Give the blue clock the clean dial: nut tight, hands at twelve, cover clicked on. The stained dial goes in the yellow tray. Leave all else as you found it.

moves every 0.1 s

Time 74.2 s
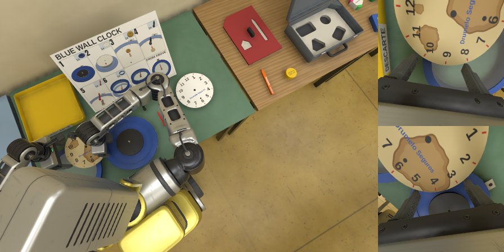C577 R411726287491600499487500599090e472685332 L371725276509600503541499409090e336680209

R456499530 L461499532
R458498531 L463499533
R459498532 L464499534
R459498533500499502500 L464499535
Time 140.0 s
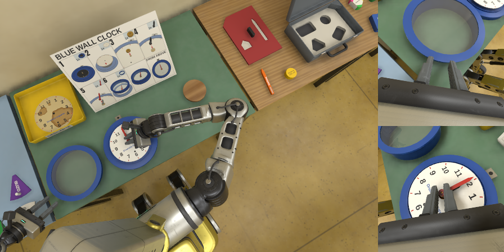C577 R434727289430570484477499597012e543692308 L365724230534571562588500452032e369667130

R500510501
R500509500
R500506500
R500504500
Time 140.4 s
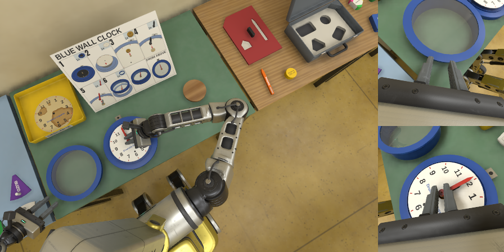C577 R434728289430570484477500597012e543692308 L365724230534571562588500452032e369667130

R500501500
R500499500
R500498500
hold
hold
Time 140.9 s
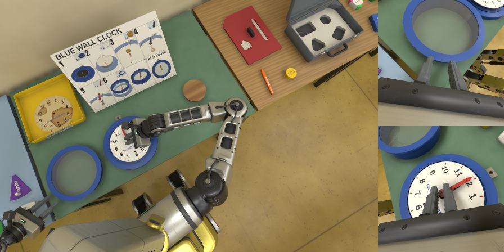C577 R434728289431571484477500597012e543692309 L365724230534571562588500452032e369668130

R500498500500500500500
R500498500500500500540 L500500500500500500540
R500498500500500500540 L500500500500500500540
R501500500500500500540 L500500500500500500540
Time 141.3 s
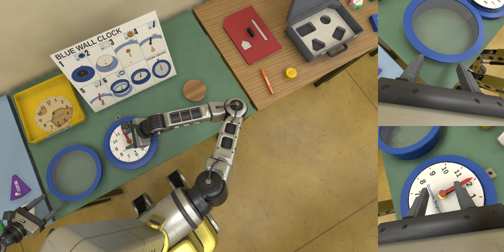C577 R434727289431571484477500597066e543692309 L365724230534571562588500452077e369667130

R501501500500500500540 L500501500500500500537
R500501500500500500535
hold
hold
hold
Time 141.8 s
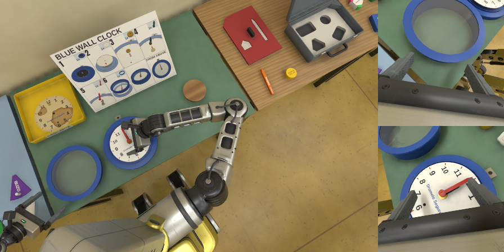C577 R434727289431571484477500597105e543692309 L365724230534571562588500452105e369667130

R500498500
R500493500
R496487498500498500500 L500499500
R488482494500495500500
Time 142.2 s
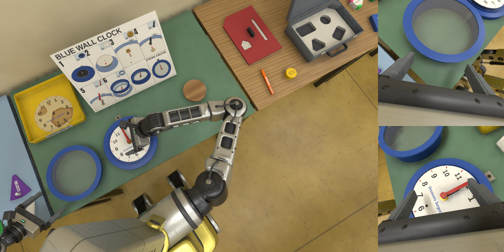C577 R433724289431571483476500597105e542691309 L365724230534571562588500452105e369667130

R476484489500491500500
R466492484500487500500
R460498481500484500500 L500500500
R459500481500484500500e448502503
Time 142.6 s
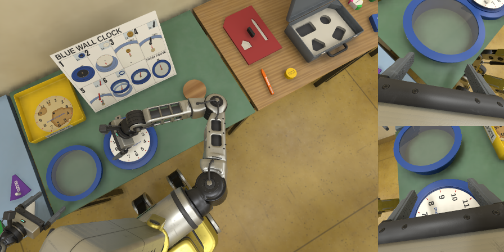C577 R417720281437571468455500590105e524692313 L365724230534571562588500452105e369667130

R462502482500485500500
R466505484500486500500
R476508488500489500500 L501500499
R489509495500494500500
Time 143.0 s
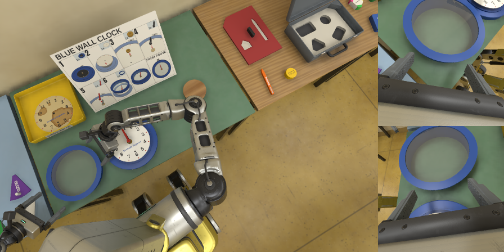C577 R404722276444571458440500580105e506693312 L365724230534571562588500452105e369667130

R498508499
R501505500
hold
hold
hold
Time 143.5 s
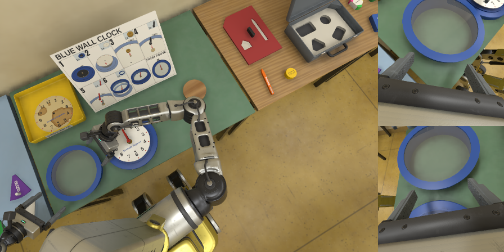C577 R404724275445571457439501579105e505695311 L365724230534571562588500452105e369667130

R499504500 L501505502
R498510499 L502511504
R496518496500500501500 L503518506
R494523494 L505522508
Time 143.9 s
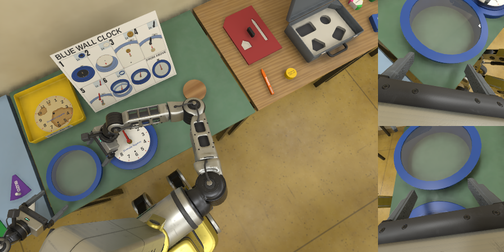C577 R403728275444571457439500579105e505697311 L366728232534570562588500452105e368668132

R493520493 L505519509
R493513494 L505513509
R494505496 L504505507
R496498498 L502498504
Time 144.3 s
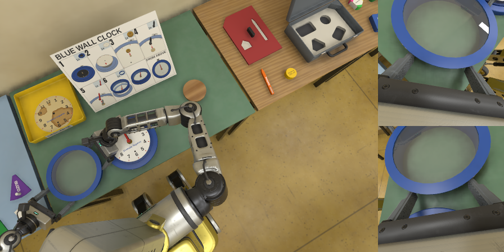C577 R400735272444570457439500579105e502700309 L368734235534570562588500452105e365671135

R498492499 L501492502
R499485499 L501486501
R500474499 L501475501
R503467500 L504467503
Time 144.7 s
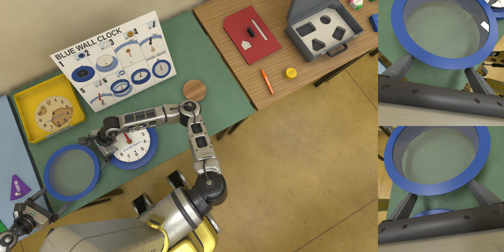C577 R400728272444571457439500579105e501697310 L368728236534571562588500453105e366670134

R515469506500501500500 L514469510500502500500
R529477512500503500500 L525477519500504500500
R538488517500504500500 L533488525500505500500
R542495519500505500500 L537495528500506500500
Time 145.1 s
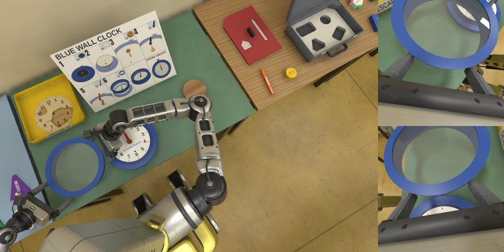C577 R411718277442571460443499582105e512692313 L378718242536571560586500449105e363671138

R544499520499505500500 L538498529501506500500
R544500520499504500500 L539499529501506500500e482514535
R544501520500504500500 L539500528500506500500e483512540
R543500519500505501500 L539500528500506500500e485512544
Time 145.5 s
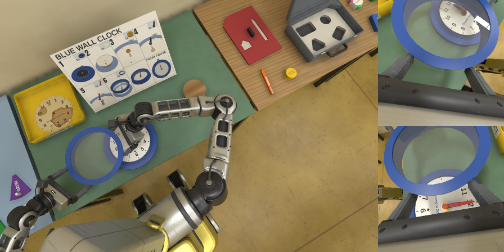C577 R430718287439571465450500587105e535690311 L395718255541571557581500442105e356678153

R543500519500505500500 L538500529501506499500e488513546
R543500519500505500500 L538499529501507499500e491511549
R543502519500505500500 L538501528500507500500
R540504518500504500500 L536504526500506500500
